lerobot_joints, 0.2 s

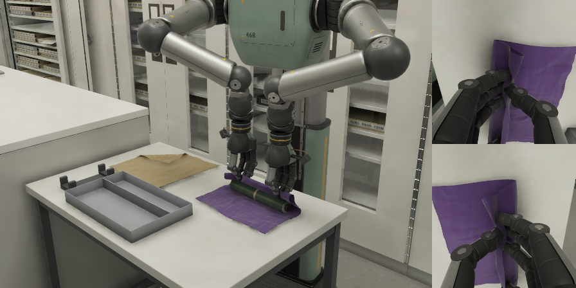R joints 83 1 -117 110 -66 -16 28, 316 28 64, 0 0 -100, -98 18 0, 0, tips 0 -9 144, 23 0 145, 0 8 148, -23 -3 145. L joints 76 42 -110 124 -71 -26 -21, 347 179 65, 1 0 -100, 98 -18 1, 0, tips 0 9 144, 23 0 145, 0 -8 147, -23 -1 145. Torso joints 832. Base. Camera 1450 782 662, -75 -56 -34, -59 80 -2
{"right_j1.pos": 82.7, "right_j2.pos": 0.7, "right_j3.pos": -117.0, "right_j4.pos": 110.1, "right_j5.pos": -66.5, "right_j6.pos": -15.9, "right_j7.pos": 28.3, "right_grip.pos": 0, "right_thumb_x.pos": 0.0, "right_thumb_y.pos": -8.6, "right_thumb_z.pos": 144.3, "right_index_x.pos": 23.0, "right_index_y.pos": -0.3, "right_index_z.pos": 145.0, "right_middle_x.pos": 0.0, "right_middle_y.pos": 8.5, "right_middle_z.pos": 147.9, "right_ring_x.pos": -23.0, "right_ring_y.pos": -3.1, "right_ring_z.pos": 144.9, "left_j1.pos": 75.7, "left_j2.pos": 41.8, "left_j3.pos": -110.0, "left_j4.pos": 123.8, "left_j5.pos": -70.7, "left_j6.pos": -25.6, "left_j7.pos": -21.0, "left_grip.pos": 0, "left_thumb_x.pos": 0.0, "left_thumb_y.pos": 9.4, "left_thumb_z.pos": 144.2, "left_index_x.pos": 23.0, "left_index_y.pos": 0.3, "left_index_z.pos": 145.0, "left_middle_x.pos": 0.0, "left_middle_y.pos": -7.8, "left_middle_z.pos": 147.0, "left_ring_x.pos": -23.0, "left_ring_y.pos": -1.1, "left_ring_z.pos": 145.0, "t1.pos": 832.0, "forward.pos": 0.0, "left.pos": 0.0, "turn_left.pos": 0.0}

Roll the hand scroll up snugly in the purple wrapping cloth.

{"right_j1.pos": 82.7, "right_j2.pos": 1.1, "right_j3.pos": -117.1, "right_j4.pos": 109.6, "right_j5.pos": -66.2, "right_j6.pos": -15.9, "right_j7.pos": 27.6, "right_grip.pos": 0, "right_thumb_x.pos": 0.0, "right_thumb_y.pos": -2.3, "right_thumb_z.pos": 141.6, "right_index_x.pos": 23.0, "right_index_y.pos": 0.0, "right_index_z.pos": 145.0, "right_middle_x.pos": 0.0, "right_middle_y.pos": -0.4, "right_middle_z.pos": 144.6, "right_ring_x.pos": -23.0, "right_ring_y.pos": -3.6, "right_ring_z.pos": 144.7, "left_j1.pos": 75.6, "left_j2.pos": 41.6, "left_j3.pos": -109.9, "left_j4.pos": 123.0, "left_j5.pos": -70.4, "left_j6.pos": -25.5, "left_j7.pos": -21.5, "left_grip.pos": 0, "left_thumb_x.pos": 0.0, "left_thumb_y.pos": 1.7, "left_thumb_z.pos": 140.9, "left_index_x.pos": 23.0, "left_index_y.pos": 0.4, "left_index_z.pos": 145.0, "left_middle_x.pos": 0.0, "left_middle_y.pos": -1.8, "left_middle_z.pos": 145.2, "left_ring_x.pos": -23.0, "left_ring_y.pos": -0.8, "left_ring_z.pos": 144.3, "t1.pos": 832.0, "forward.pos": 0.0, "left.pos": 0.0, "turn_left.pos": 0.0}
